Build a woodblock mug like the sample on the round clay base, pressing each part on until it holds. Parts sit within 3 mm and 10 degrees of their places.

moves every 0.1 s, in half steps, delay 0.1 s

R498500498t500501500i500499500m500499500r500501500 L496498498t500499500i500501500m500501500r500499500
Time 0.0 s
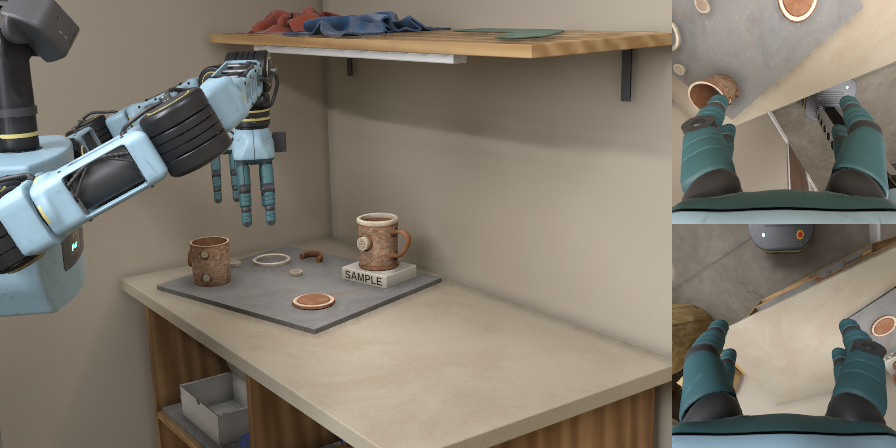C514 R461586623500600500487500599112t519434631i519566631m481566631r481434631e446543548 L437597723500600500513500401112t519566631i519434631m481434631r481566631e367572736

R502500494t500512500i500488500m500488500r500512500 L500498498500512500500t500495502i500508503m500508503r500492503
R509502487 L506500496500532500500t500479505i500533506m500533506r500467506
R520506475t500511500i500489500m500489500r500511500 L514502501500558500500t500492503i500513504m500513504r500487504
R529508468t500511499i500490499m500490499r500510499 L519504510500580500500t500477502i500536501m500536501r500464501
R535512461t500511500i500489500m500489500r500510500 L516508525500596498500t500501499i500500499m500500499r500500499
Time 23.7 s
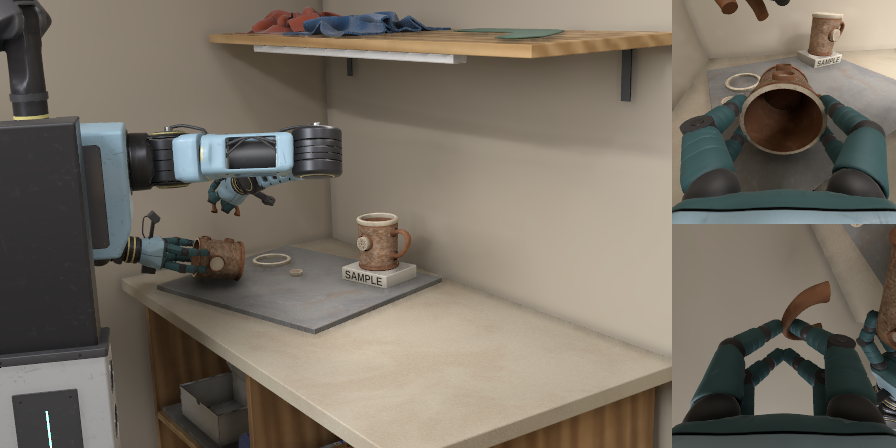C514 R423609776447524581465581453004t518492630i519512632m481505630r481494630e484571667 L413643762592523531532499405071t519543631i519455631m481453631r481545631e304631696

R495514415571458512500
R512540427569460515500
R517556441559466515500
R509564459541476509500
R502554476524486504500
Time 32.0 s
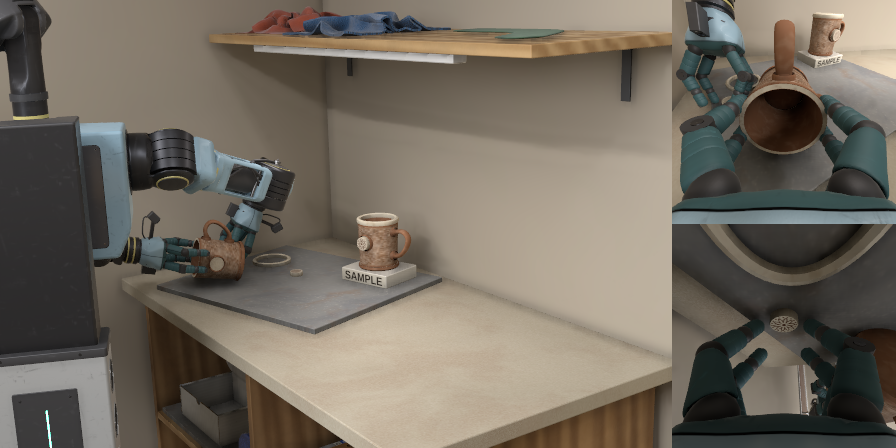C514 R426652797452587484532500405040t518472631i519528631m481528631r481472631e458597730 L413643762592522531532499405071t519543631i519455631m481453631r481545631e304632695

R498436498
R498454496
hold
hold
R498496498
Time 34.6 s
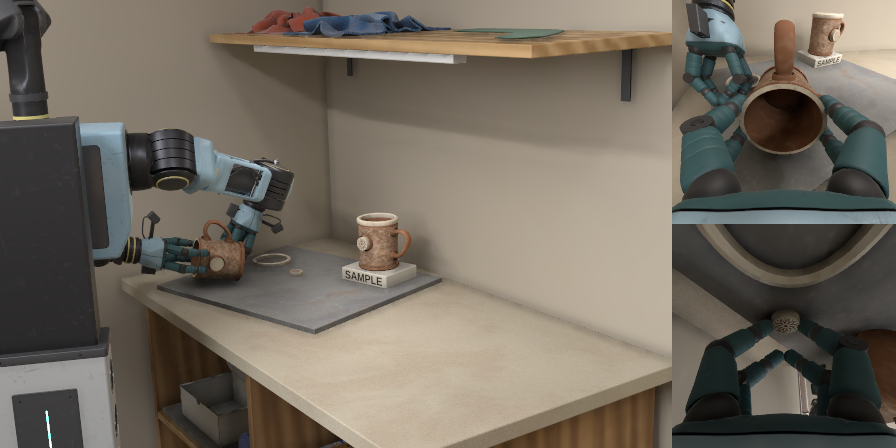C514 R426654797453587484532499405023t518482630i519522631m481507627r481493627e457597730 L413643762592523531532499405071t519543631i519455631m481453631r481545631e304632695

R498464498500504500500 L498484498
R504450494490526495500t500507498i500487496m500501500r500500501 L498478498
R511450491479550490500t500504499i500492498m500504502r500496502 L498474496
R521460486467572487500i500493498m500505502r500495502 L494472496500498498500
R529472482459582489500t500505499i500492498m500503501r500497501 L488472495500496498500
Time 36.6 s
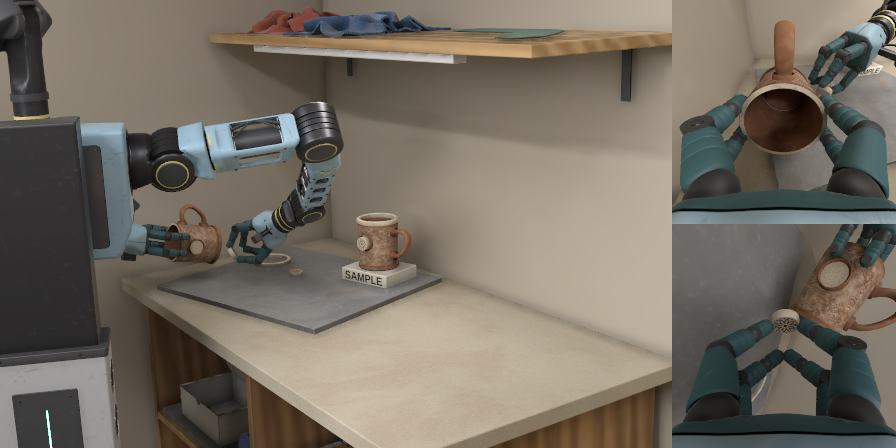C514 R436643772429549550455413522023t518482631i519521631m481506628r481493627e484563688 L400637774582523553555499416071t519543631i519455631m481453631r481545631e302635690

R479496434506592547500 L515500509500494498500
R467496437512592547500t500507498i500487496m500501500r500500501 L510498505
R456496444517590543500t500504499i500492498m500504502r500496502
R453498460521590538500i500493498m500506502r500495502
R458504477520588530500e499578610 L498498500502500500500
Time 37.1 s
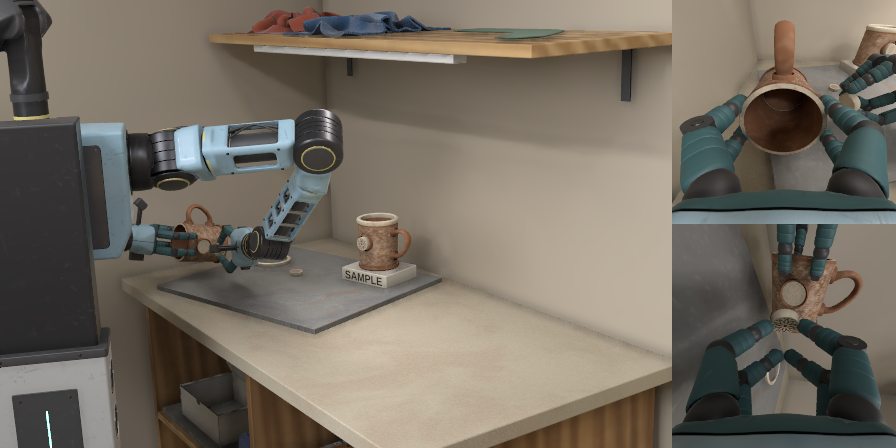C514 R429639762461521590505403525024t518481631i519521631m481509629r481490629e485570676 L402637775580523555557499418071t519543631i519455631m481453631r481545631e306635690

R468510496515570517500i500492498m500502500r500498500
R473510510507546509500t500506498i500491497m500499499r500501499
R481506511506524504500i500489497m500497499r500503499
R487500507t500507498i500488497m500496499r500504499
R494498500502504500500t500505499i500492498m500501500r500499500
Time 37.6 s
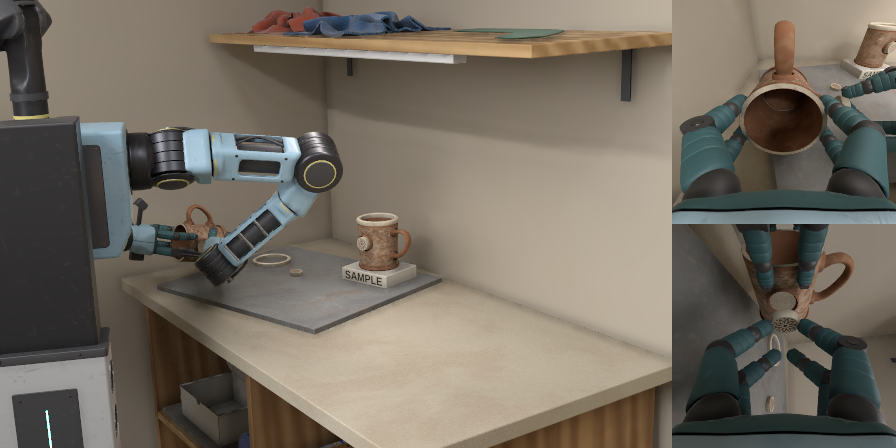C514 R425640763491512599520403514023t518481631i519521631m481509628r481490628e483581696 L402637776580523555557500418071t519543631i519455631m481453631r481545631e306634690

Rt500504499i500493498m500503501r500497501
hold
hold
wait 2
L494496496
L492496495
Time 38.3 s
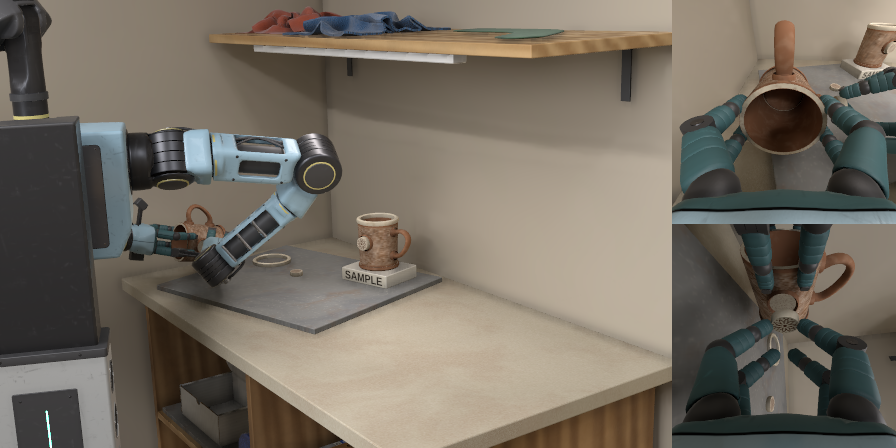C514 R424640763492512599519403514024t518481631i519521631m481512629r481488629e483581696 L402637776580523555557500418071t519543631i519455631m481453631r481545631e306634690

hold
hold
hold
hold
R494500506500504500500
R487502511498506498500
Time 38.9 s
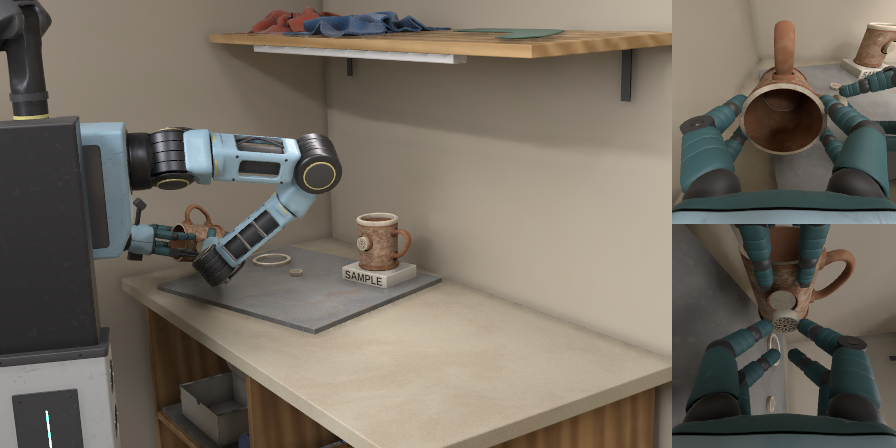C514 R424640763492512599520403513024t518481631i519521631m481512629r481488629e483581697 L401637775580523555557500418071t519543631i519455631m481453631r481545631e305635690

R483502515498508498500
R483502517e492516521
R485500517498504500500
R485498515
R487498513
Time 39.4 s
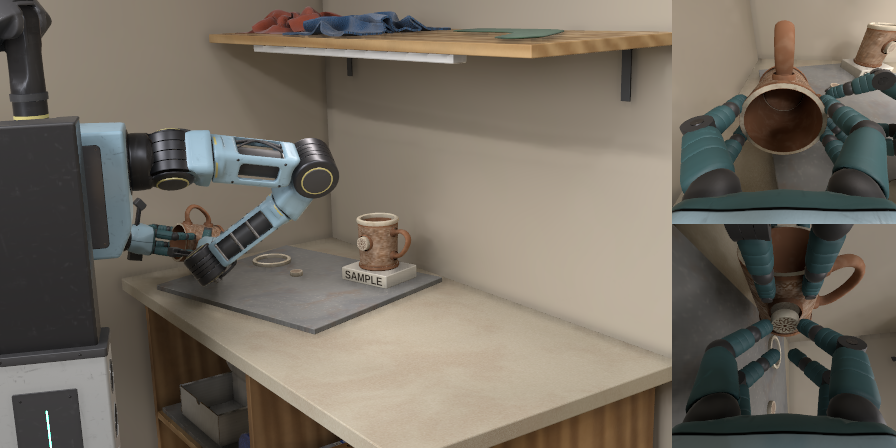C514 R422641767496513599519403514024t518481631i519521631m481512629r481488629e481584701 L401637775580523555557500418071t519543631i519455631m481453631r481545631e305635690

R489498511
Rt500505498m500499500r500501500
Rt500506498i500491498m500498499r500502499
Rt500507498i500490498m500497499r500503499
R496498502i500488497m500496498r500504498
Rt501508497i500487496m500495498r500504498
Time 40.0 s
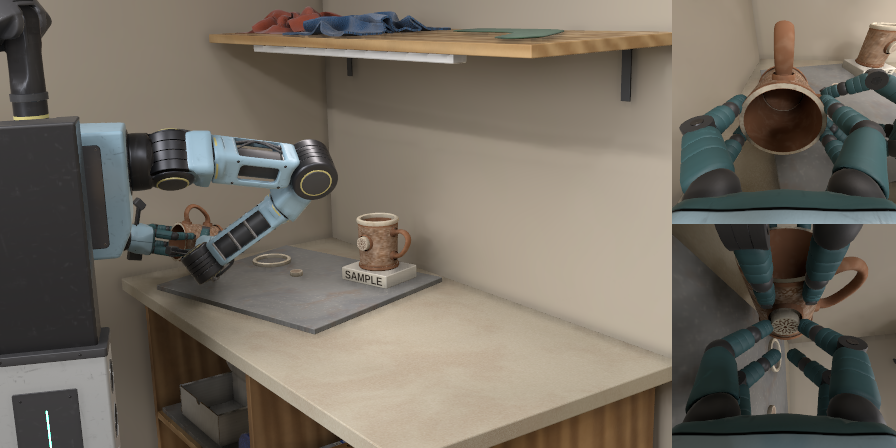C514 R421641768496514599519403514023t518482630i519521631m481510629r481490629e480585703 L401637776580523556557500418071t519542631i519455631m481453631r481545631e305635689

Rt501509497i500485495m500495498r500505498
R494498506t501515494i500476490m500488494r500512494
R489498513t500523490i500464482m500478487r500522487
R484498521t500525488i500462479m500476484r500524485
R482498527i500462479r500523485
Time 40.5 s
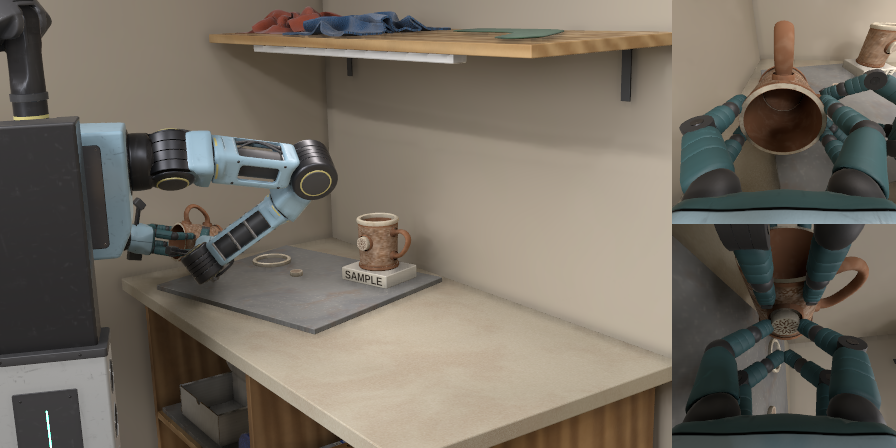C514 R420641769496514599520403514022t518483630i519521631m481505627r481495626e480585703 L401637776579523556558500418071t519542631i519455631m481453631r481545631e305635689

R482496527 Lt499464491m500560479r500443479
Ri500461478 Lt499466492i500558480m500560481r500445480
Lt499470493i500556483m500558484r500450483
R491496511 Lt499475495i500552487m500554488r500456487
Lt500479496i500548490m500550491r500461490
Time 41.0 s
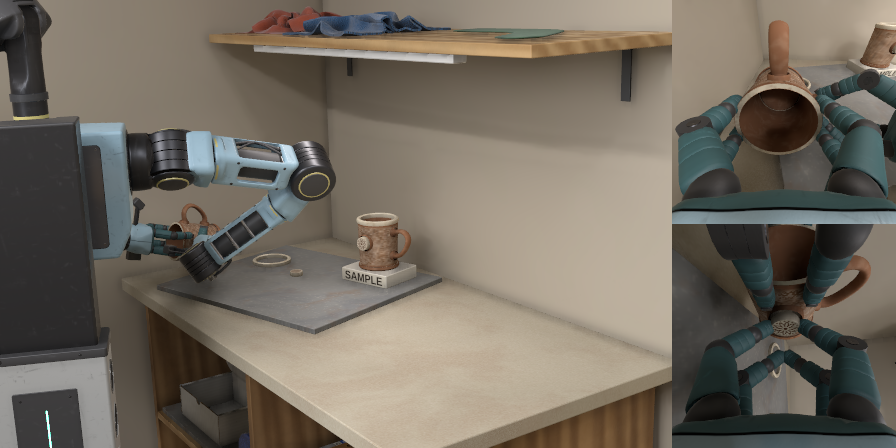C514 R419641771496514599520403514021t518483630i519520631m481505627r481495626e479586705 L400637777578523558559500419072t519538631i519451631m481448630r481540632e306635689

Lt500482497i500544493m500546493r500466492
R491496511 Lt500485498i500539495m500541495r500471494
R487496517 Lt499487498i500537496m500539496r500473495
R484496521 Lt499488499i500536497m500538497r500475496
R484496521 Lt499490499i500534498m500536498r500478497
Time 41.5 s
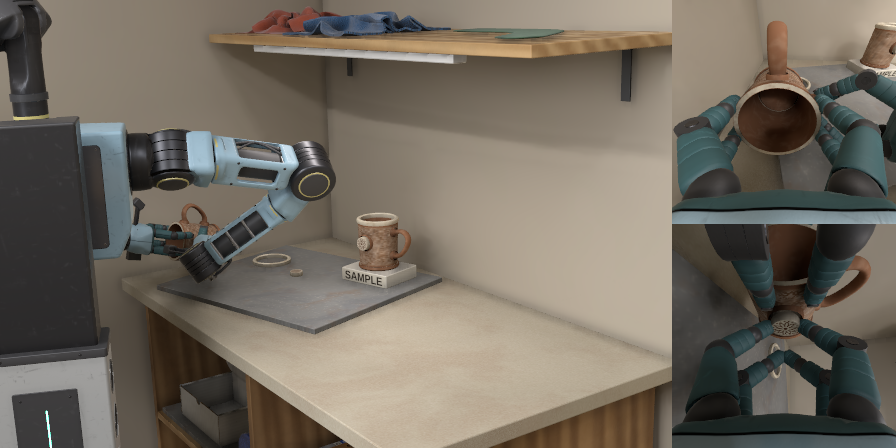C514 R419641772496514599520403514021t518483630i519520631m481505627r481495626e479586705 L400637777578523558559500419073t519537631i519448630m481446630r481539632e306635689

Lt499494500i500531499m500533500r500482498
Lt499498500i500527500m500529501r500488499
Lt500502500i500522501m500524502r500494499
Lt500504500i500519501m500521502r500498499
Lt500503500r500497499
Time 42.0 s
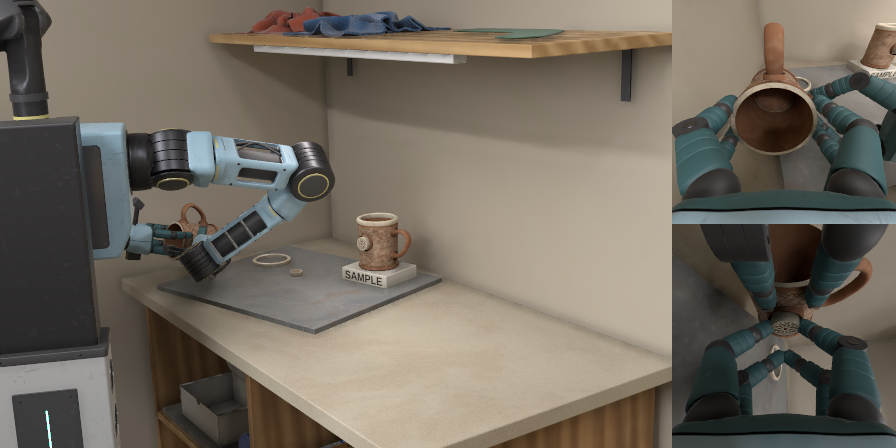C514 R418642773496514599520403514021t518483630i519520631m481505627r481495626e479587706 L400637777578523558559500420076t519537631i519445630m481443629r481538632e305635689

Lt500497500i500528501m500530502r500489499
R485494513 Lt500487499i500541498m500543499r500477496
R482494519 Lt500478496i500555491m500556492r500463490
R481494519 Lt500484497i500549494m500551495r500469493
Lt500493499i500539498m500541499r500480496
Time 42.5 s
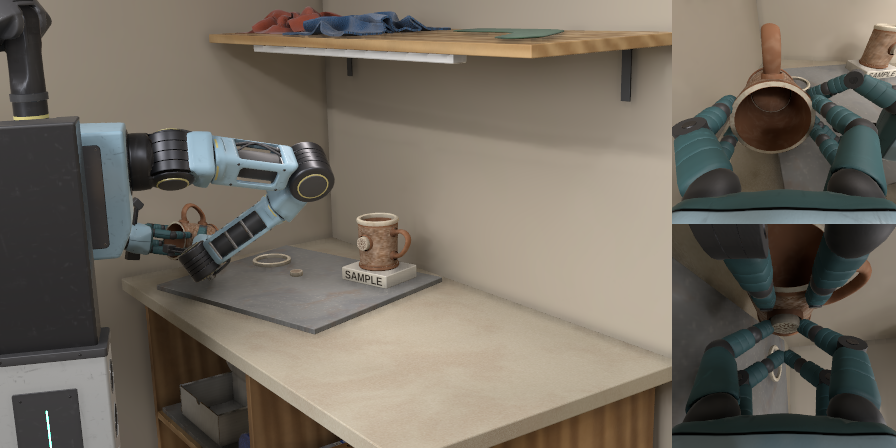C514 R418642774496514599520403514021t518483630i519520631m481505627r481495626e478587707 L399637777578523558559500419073t519534631i519445630m481442629r481535632e305635689

R498498496500500500500 L498496496500500500500t499498500i500533500m500535501r500487498
hold
L500498496
Lt500494499i500529499m500531500
Li500526499m500528500
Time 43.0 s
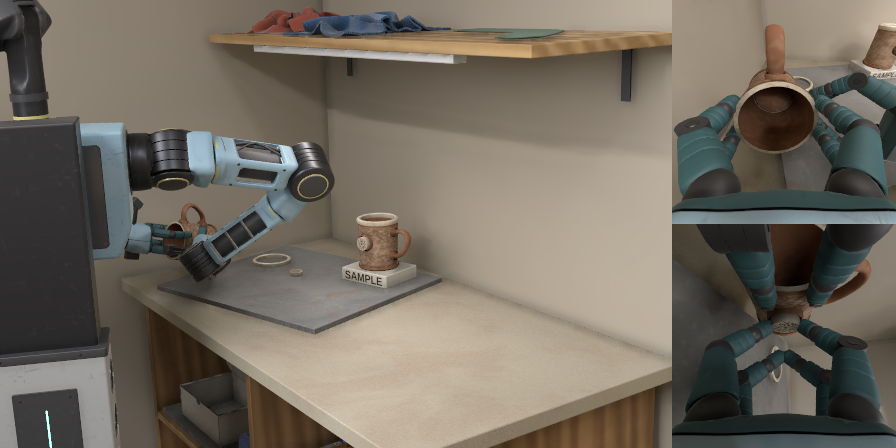C514 R418642774496514599520403514021t518483630i519520631m481505627r481495626e479587706 L399637778577523559560500420074t519539632i519449631m481446630r481540632e306635688

Rt500520491i500468484m500481488r500519488 Lt500487498i500533498m500535499r500473495
Rt500508497i500487496m500493496r500507496 Lt500473494i500552489m500554490r500454485
R498496500t500499500i500501500m500501500r500499500 Lt500466490i500561481m500563482r500445477
R500496498t500497500i500503500m500503500r500497500 Li500561481m500564482
R502498496t500496500i500505500m500504500r500496500
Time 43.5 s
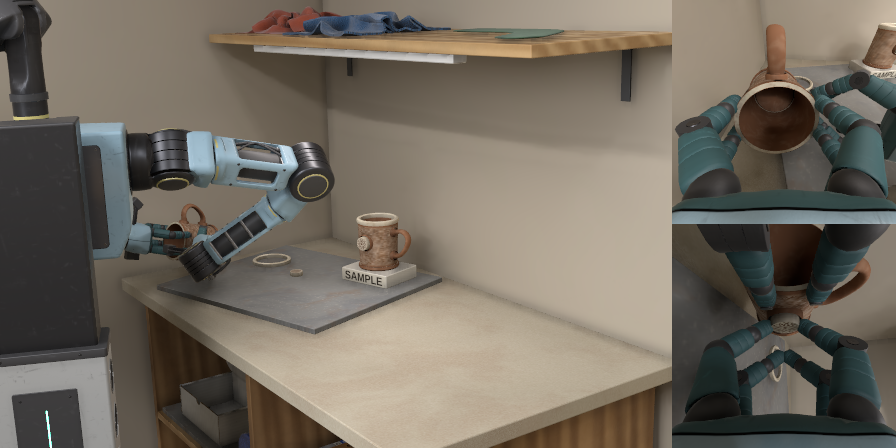C514 R418642774496514599520403514025t518481630i519522631m481507627r481493627e479587706 L399637778578523559560500420071t520537631i519449631m481447630r481540632e306635688

R502498494t500493500i500507500m500513502r500487502 Lt499468491i500561481
R505498492t500492501i500508500m500515503r500485503
R507498489t500492501i500504500m500514503r500487503
R509498485t500499501i500499500m500509502r500491502
R514498481r500495502
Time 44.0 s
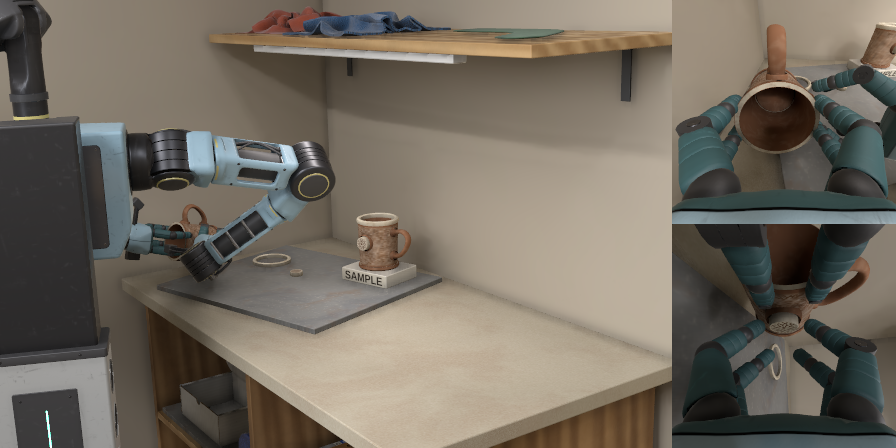C514 R419642773496514599520403514042t518471631i519529631m481522630r481478630e479586705 L399637777578524558559500420071t520537631i519450631m481447630r481540632e306635689

R516498479t500503500m500503501 L498496498502500498500
R518500479r500498501
R516500479t500501500
R511500485
R505498490
